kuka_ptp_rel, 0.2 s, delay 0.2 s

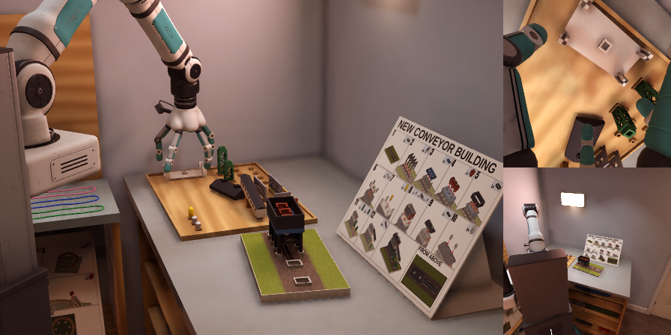R joints -1 43 96 9 36 55, 647 38 79, 9 9 -99, 49 -87 -4, 130, tips 0 -74 147, 112 -37 129, 43 59 147, -43 59 147, -112 -36 129. Torso joints 763. Base. Camera -912 -1142 661, 81 50 -30, 52 -85 -2

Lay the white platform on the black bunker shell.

PTP_REL {A1 -0.01, A2 0.04, A3 -0.06, A4 -0.01, A5 0.03, A6 0.02}
GRIP(130.9)
